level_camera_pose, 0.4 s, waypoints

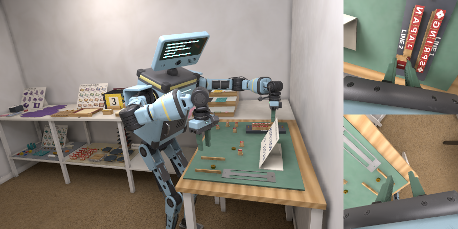R 87 419 900, 0 100 0, -75 1 -67, 36. L 582 534 1425, -9 99 -10, 32 13 94, 19. Base. Camera 633, -3 29 96, 99 11 0
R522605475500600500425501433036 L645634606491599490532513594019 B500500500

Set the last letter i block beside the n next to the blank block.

L654636607490599488529515595000
